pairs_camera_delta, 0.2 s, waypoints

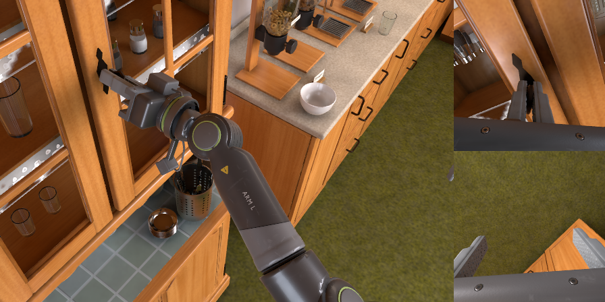R 760 74 1468, -5 64 77, -99 9 -14, 110. L -185 -118 745, -81 -48 34, -48 20 -86, 7. Camera 2092, 5 -64 -77

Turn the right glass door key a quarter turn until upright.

R: position x=-1 y=+0 z=+0 | L: position x=-2 y=-2 z=+0 rotation rx=+18.7 ry=+11.3 rz=-8.1 grip=-7
